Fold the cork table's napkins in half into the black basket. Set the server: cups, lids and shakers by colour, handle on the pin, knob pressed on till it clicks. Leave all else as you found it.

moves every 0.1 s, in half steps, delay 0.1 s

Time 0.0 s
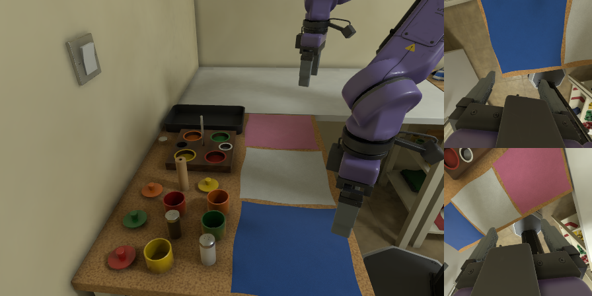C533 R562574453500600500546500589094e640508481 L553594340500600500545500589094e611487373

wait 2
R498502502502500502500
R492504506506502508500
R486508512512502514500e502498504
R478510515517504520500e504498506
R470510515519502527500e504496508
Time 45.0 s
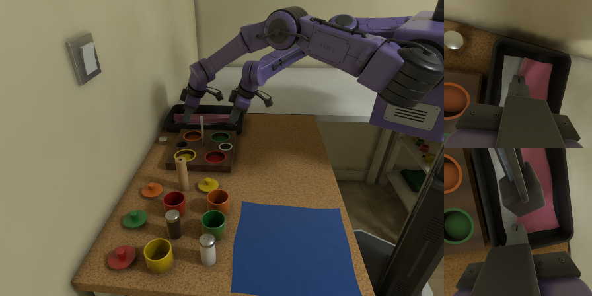C533 R506627487464591520510483598002e600553507 L462627492464591520510483598002e540535437

hold
hold
hold
hold
R500498500500500500515 L500500500500500500515
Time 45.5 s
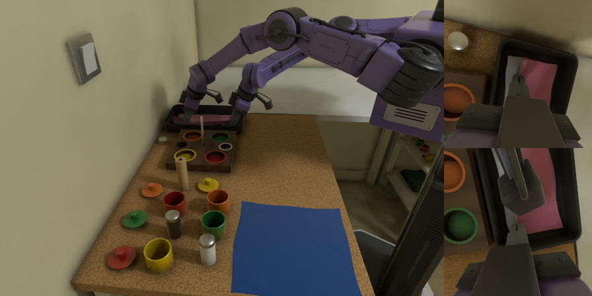C533 R505628486464591519511484598002e599553507 L462628491464591518510484598002e540535437

R500498498 L500498498
R500496498
R500496498 L500496498
R502494498e502504504 L502494498
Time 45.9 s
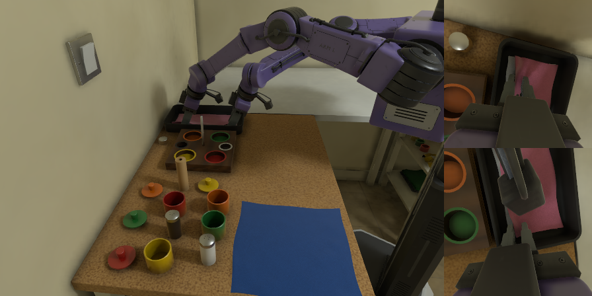C533 R505628486464591519511484598017e599553506 L461628491464591518510484598017e540535437

R502492496 L502490496
R506482494 L506482494
R510472490498500500503 L510472490498500500503
R514456488496500498500 L514456488496500498500
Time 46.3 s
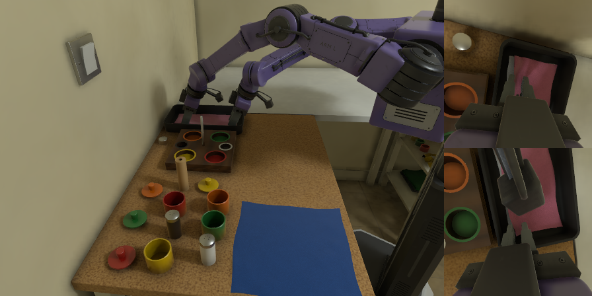C533 R506625485464592519511484598017e600552508 L462625490464592518511484598020e540532437

R520444487494498498508 L520444487496500498505
R524434493494496496500 L524432487494498496500
R530426499492494494515e517452542 L530428487492494494507
R536420507492488492500e523452551 L536420487492488492500
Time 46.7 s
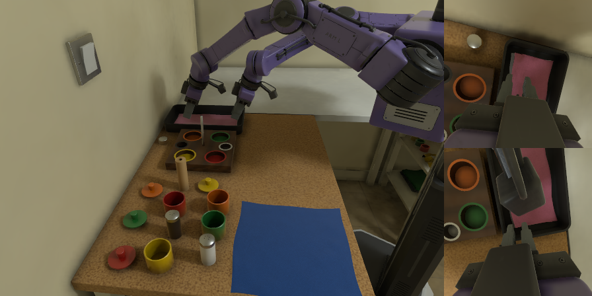C533 R509617483465592516510487599018e601546511 L465616488465592516510487599032e543525436

R542416513490484490507e528458559 L542418485490482490506
R547416519492478488500e532460559 L546416485490480488500
R551420521492476486504e534462555 L550420483490476486504
R553432520494472484500e533472551 L555432478494472484500
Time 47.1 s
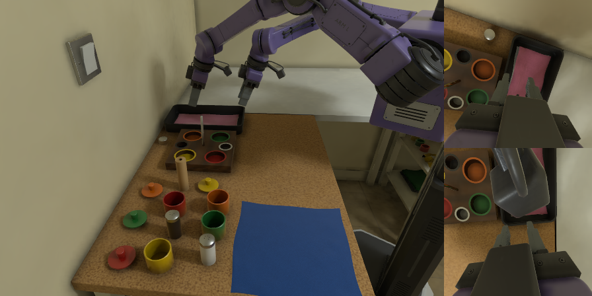C533 R517601486470595507498492600042e606537523 L473601485470595507498492600042e550513436

R555446520496468484500 L561446472496468484500
R557460522497464482500 L569460466497464482500
R559470522499462480505 L575470464499462480505
R561476524501460480500 L577476462501460478500
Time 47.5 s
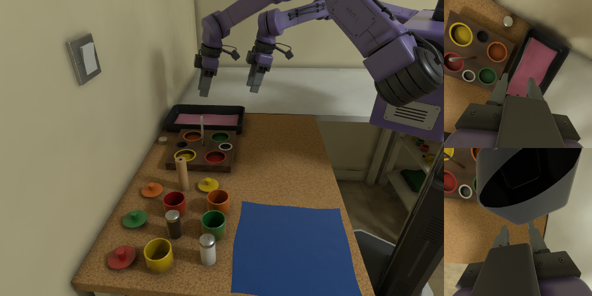C533 R525594489477597500481495598047e610534529 L482594481477597501481495598047e556507435

R561480522501460478500 L577480462501460478500
R559480522501460480500e521498527 L577480462501460480500
R555482520501464480503e519500523 L573482466501462480503
R544486517502470484500e515500518 L559484472500470484500
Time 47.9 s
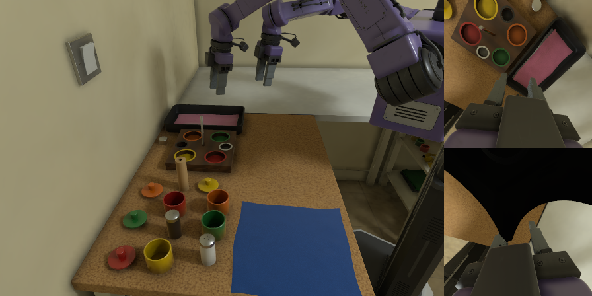C533 R536589493490599497456498590050e615533535 L496590474490599498456497590050e563498431

R532490513502478488500e508498510 L543488481500478488500
L524494489
R508498504
L502500498500498498500
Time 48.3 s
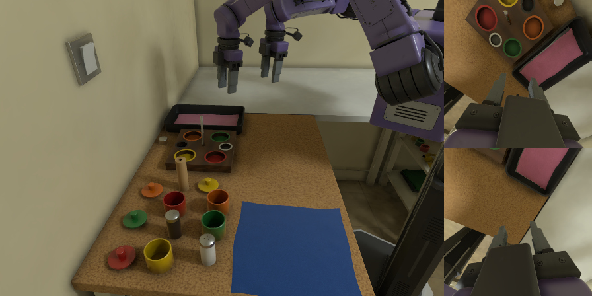C533 R540588495495600497448500585050e617533537 L502588472495600497448500585050e566496429

hold
R500500500
hold
B500500502
B499500509
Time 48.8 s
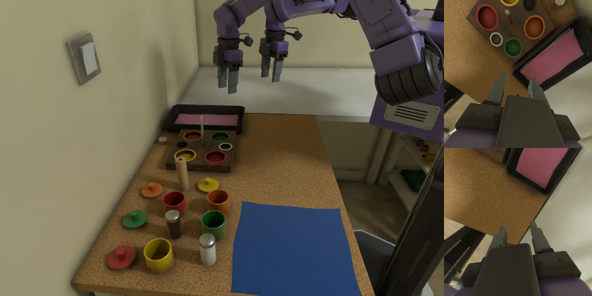C533 R540588495495600497448500585050e617532537 L502588471495600497447500585050e566496429

B498500520
B496500532
R500498494 L500500494 B495500543
R500498494500498500500 B494500552
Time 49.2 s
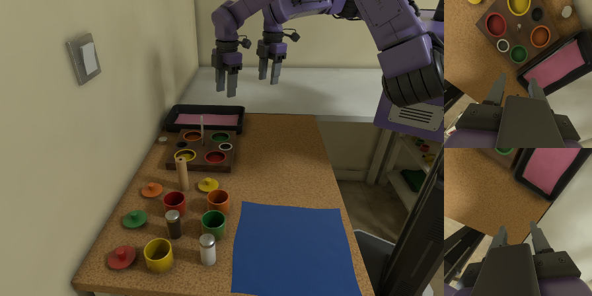C533 R537588486496600497441500581050e609533533 L500588459496600497440500580050e568496422

B494500560
R500500498 B493500567
B492499573
R500500498 L500498498 B491499578
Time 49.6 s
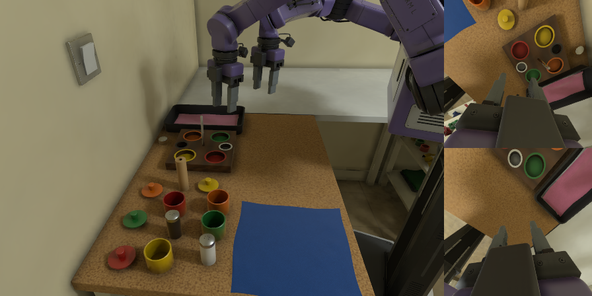C533 R531588462496600496426500567050e593533522 L500588429496600496426500568050e573496405

L502498496 B491499581
B491499583
B491499583
B491499582
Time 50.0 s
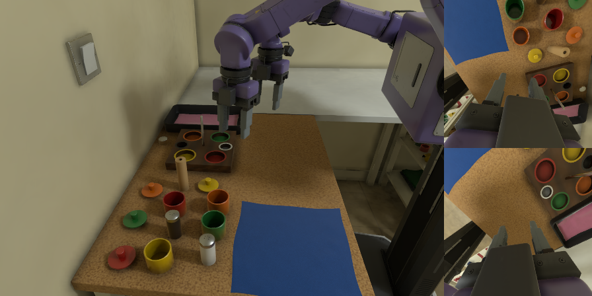C533 R531588431497600495412500548050e577533505 L509588391497600495412500548050e585496386

B491499579
B491499576
B492499570
B493500563
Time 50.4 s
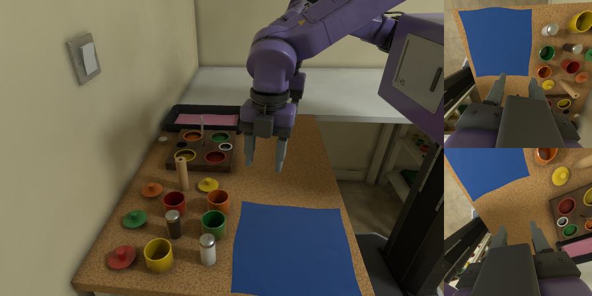C533 R536588406498600495404500530050e568533490 L523588363498600495405500530050e597496375

B494500555
L498500504 B495500546
B496500537
R500500502 B498500526
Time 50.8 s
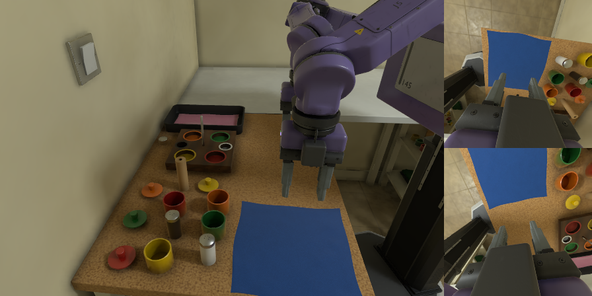C533 R544588387499600495401500514050e561533472 L538588343499600495401500514050e611496365

R498500504 L498500502 B499500515
L496500504
hold
hold
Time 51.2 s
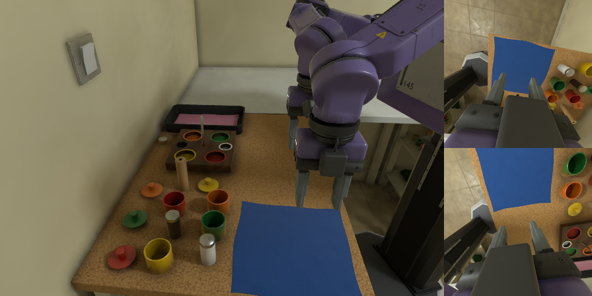C533 R545588384499600495401500511050e560533470 L540588340499600495401500511050e613496364

hold
hold
R498510498 L498512498
R496526496502500500500 L496526496502500500500
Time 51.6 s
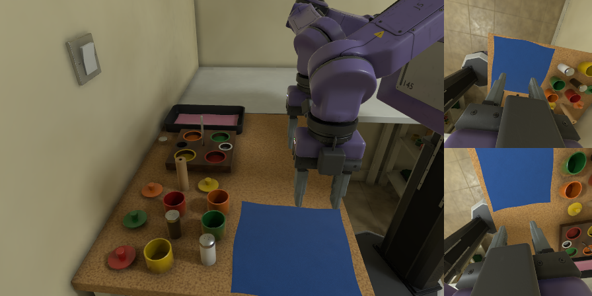C533 R545588384499600495401500511050e560533470 L540588340499600495401500511050e613496364

R492550492 L492550490
R490570486504502500500 L488570486504500500500
R485586482504502500500e495550470 L485586482504502500500
R483594482506502500500 L483594482506502500500
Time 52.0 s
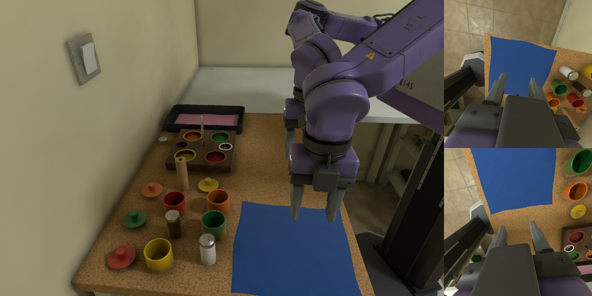C533 R543598383499600497401500512050e560537467 L538598338500600497401500512050e608501361

R483596482 L483596482
R486596484504502500500 L483596482504502500500
R490590486504502500500e505554470 L486588484
R492580488 L490580488502502500500
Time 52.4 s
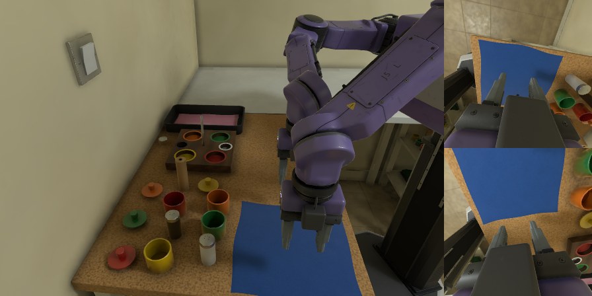C533 R541615380500600500401500513050e560546461 L535614335500600499401500513050e600510356

R496570494502502500500 L492570494
R498558498 L496558498
R500544500 L498544500
R500530500 L498530502500502502500
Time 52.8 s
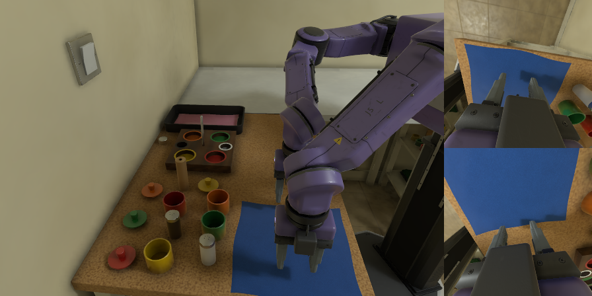C533 R540625379500600501401500513050e561552458 L534625334500600500401500513050e596517354

hold
R500506500 L500508500
L500502500500500500500
hold
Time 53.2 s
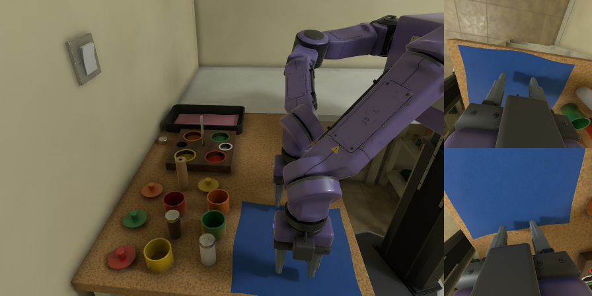C533 R540627379500600500401500513050e561553458 L534627334500600500401500514050e595518354

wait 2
R502506500 L500504500
R502512498 L500510498
R504522498 L498520498
R504526496 L498526496
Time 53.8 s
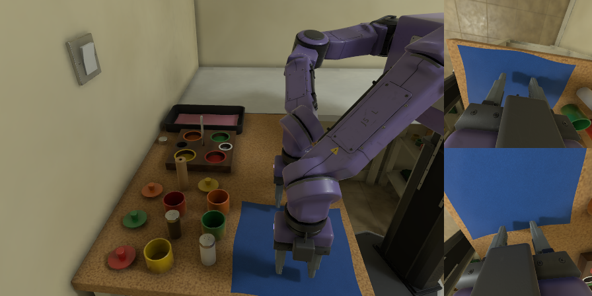C533 R540628379500600500401500513050e561554458 L534628335500600500401500514050e595519354

R504526498500502500500 L498528498
R502522498 L498524498
R500516500 L500516500
R500510500 L500510500
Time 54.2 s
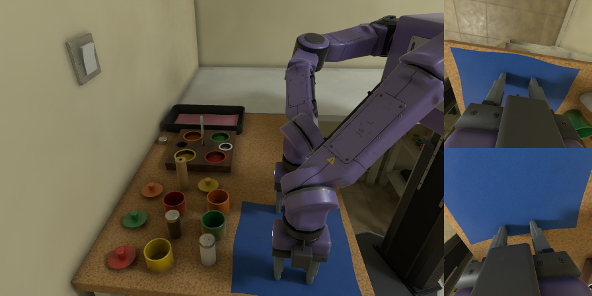C533 R541633378500600501401500514050e562556457 L534633334500600500401500514050e594522353

hold
R500506500
hold
R500506500500500500492 L500506500500500500493
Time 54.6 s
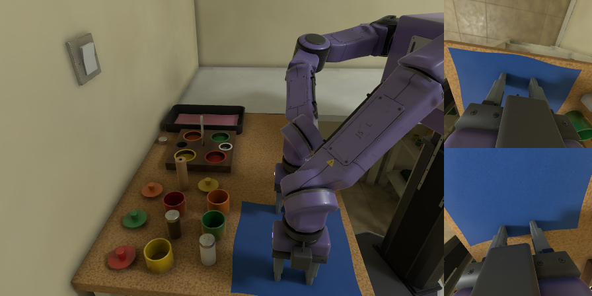C533 R541633378500600500401500514050e562556456 L534633334500600500401500514050e593522353

hold
hold
hold
R500506500500500500495 L498506500500500500494
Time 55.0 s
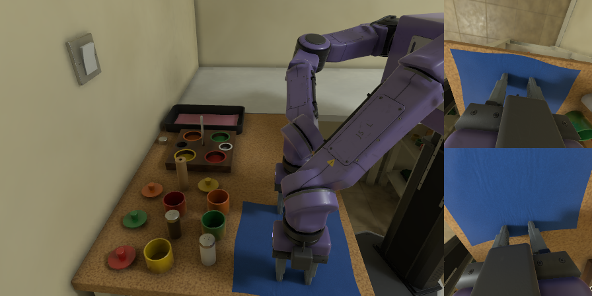C533 R541633378500600500401500514042e562556457 L534633334500600500401500514043e593522353

Re500508506
R498506500500500500492 L498506500500500500492
hold
hold
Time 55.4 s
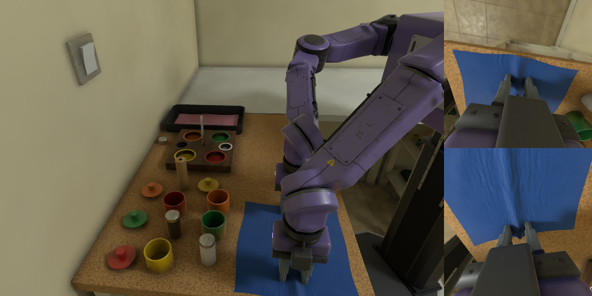C533 R541633378500600500401500514030e562557457 L534633334500600500401500514030e593522353

hold
R498506500500500500492 L498506500500500500492
hold
R498506500500500500493 L498506500500500500493
